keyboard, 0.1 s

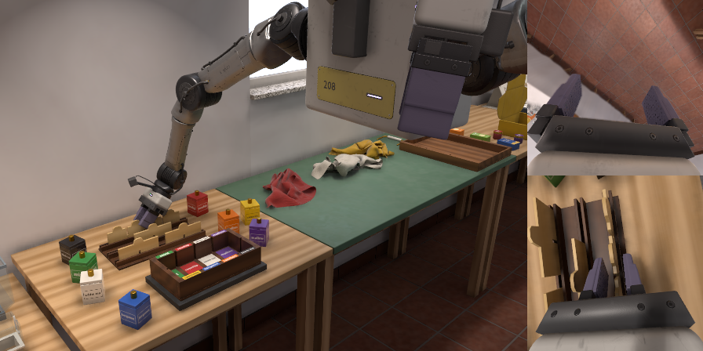R -384 728 1416, -52 75 -42, -63 0 78, 26. L 141 116 435, -17 98 -9, 26 13 96, 94. Camera 785, 0 37 93, 100 0 0

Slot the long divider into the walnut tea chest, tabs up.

R> x26
